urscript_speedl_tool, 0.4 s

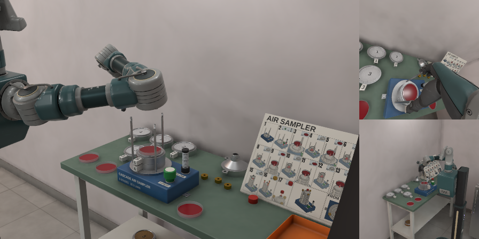R -153 485 1438, 0 100 0, 93 0 37, 96, tips 15 -10 124, 21 103 125, 4 104 125, -13 105 122, -28 102 103. Base. Camera 772, 0 35 94, 100 1 0

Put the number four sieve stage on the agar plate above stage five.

speedl(in_tool([0.004, -0.001, -0.001, -0.01, 0.00, 0.00]), a=5)
rq_move(0)
set_thumb([0.000, 0.000, 0.000])
set_index([0.000, 0.000, 0.000])
set_middle([0.000, 0.000, 0.000])
set_ring([0.000, 0.000, 0.000])
set_little([0.000, 0.000, 0.000])
set_base([0.034, 0.266, 0.007])
